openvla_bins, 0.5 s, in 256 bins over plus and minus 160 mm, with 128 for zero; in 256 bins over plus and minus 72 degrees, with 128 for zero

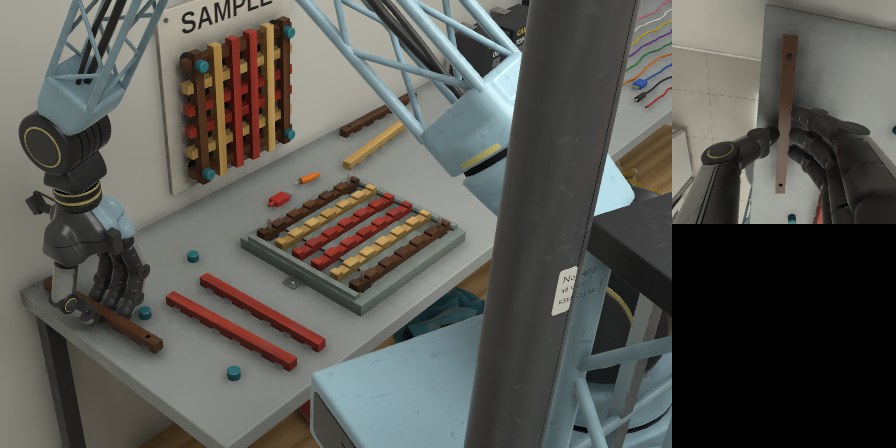R -330 113 1260, 0 81 59, 59 -47 66, 11, tips 0 -18 176, 30 17 178, 0 17 178, -30 17 178. Camera 1676, 2 -83 -56

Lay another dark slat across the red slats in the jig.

150 84 108 128 128 128 0 128 128 128 128 128 128 128 128 128 128 128 128
